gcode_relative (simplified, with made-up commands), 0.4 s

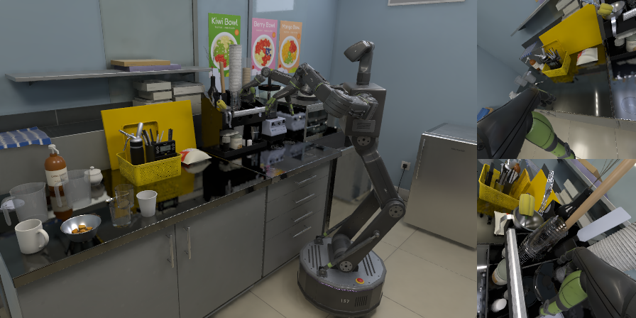R 681 -409 341, 11 -8 -99, 98 16 10, 60, tips 15 -5 125, 15 97 126, 6 44 67, -10 41 59, -22 40 54. L 427 226 391, 0 0 -100, -100 0 0, 96, tips 15 12 123, 21 -106 124, 4 -106 125, -13 -107 122, -28 -104 102. Base. Camera 371 1801 707, 15 -93 -33, -99 -17 2

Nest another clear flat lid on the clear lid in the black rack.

T1 G91 G1 X4.5 Y-3.3 Z0.4 A-0.1 B0.8 C0.0 S45.0
T1 M100 (thumb) 1.0 0.0 0.0
T1 M100 (index) -1.1 0.5 0.1
T2 G91 G1 X-0.2 Y0.5 Z0.0
